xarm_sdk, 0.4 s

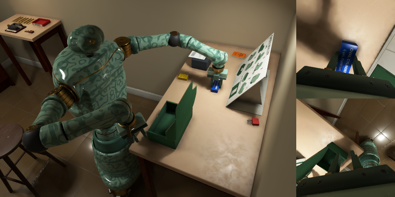R 479 -186 211, 12 22 -97, -56 -79 -24, 30. L 578 471 13, 1 -1 -100, 99 16 1, 40. Base. Camera 891 -592 983, -46 55 -69, 83 54 -12
right.set_servo_cartesian([479.2, -186.5, 211.5, -165.9, 1.7, -35.2])
right.set_gripper_position(233)
left.set_servo_cartesian([577.8, 471.2, 13.0, 179.7, 0.5, 99.5])
left.set_gripper_position(307)
base.move(0.0, 0.0, 0.0)

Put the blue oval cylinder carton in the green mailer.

right.set_servo_cartesian([479.3, -186.6, 211.4, -165.9, 1.7, -35.2])
left.set_servo_cartesian([577.0, 471.1, 42.3, 179.7, 0.5, 99.0])
left.set_gripper_position(293)
base.move(0.1, 0.1, 0.0)
